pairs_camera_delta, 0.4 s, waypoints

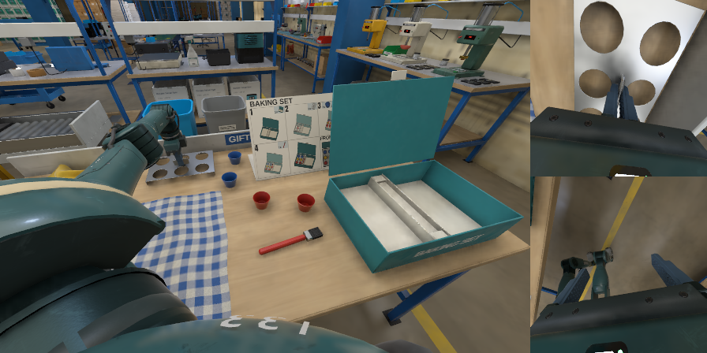R 437 255 176, 0 76 65, 82 37 -43, 110. L -344 -60 805, 0 72 69, -24 -67 70, 6. Base. Head 34 40. Camera 512, 0 -77 -64

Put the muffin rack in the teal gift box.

R: position x=+0 y=+0 z=+0 | L: position x=+26 y=-42 z=-89 rotation rx=-2.5 ry=+0.8 rz=-0.2 grip=-6 | base forward=+0 left=+0 turn_left=+0.0 | head pan=-0.1 tilt=+0.0
